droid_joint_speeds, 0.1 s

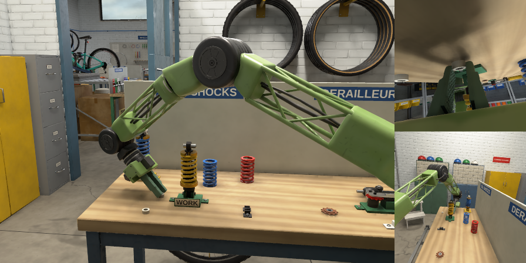R joints -17 60 68 -7 96 -8, 875 216 11, -63 -31 -71, 45 -90 0, 20. Torso joints 559. Base. Camera 86 773 429, 73 -65 -21, -67 -75 0

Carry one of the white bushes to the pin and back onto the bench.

[0.00, 0.00, 0.02, 0.00, -0.02, 0.00, 0.90, 0.000, 0.000, 0.000, 0.00]
